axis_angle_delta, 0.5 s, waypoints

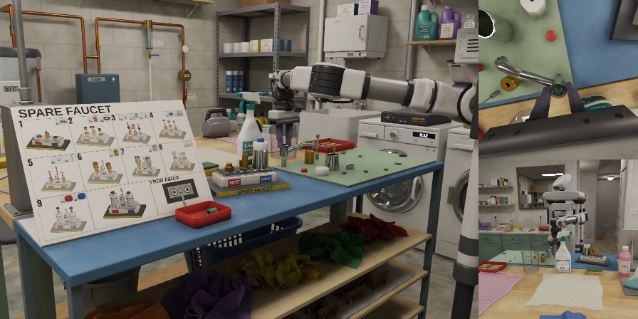R 805 137 951, -3 -3 -100, -12 99 -3, 31. Base. Camera -339 1082 1208, 82 -54 -21, -55 -84 1

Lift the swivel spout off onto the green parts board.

position: 0.0 0.0 -1.2; rotation: -0.89 -0.02 -0.45 0.1; gripper: 0.1
base: 0.0 0.0 0.0
